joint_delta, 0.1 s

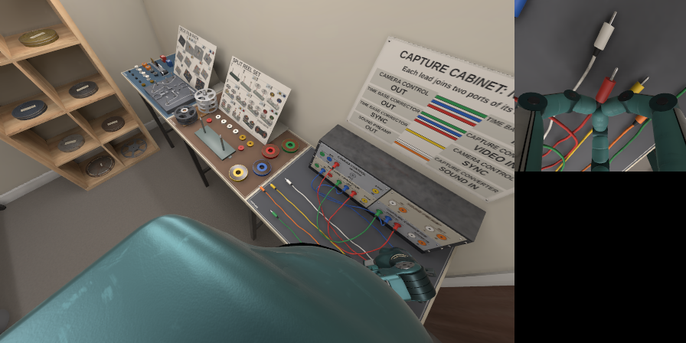R joints 37 7 110 21 -83 147, 410 -209 889, -1 -4 -100, -100 1 1, 2, tips 0 -14 136, 9 5 135, -3 2 137. Torso joints 732. Base. Camera 81 47 1614, 40 37 -84, 68 -73 0

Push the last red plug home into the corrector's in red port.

R393492559449448444498t500505497i497498498m506496495
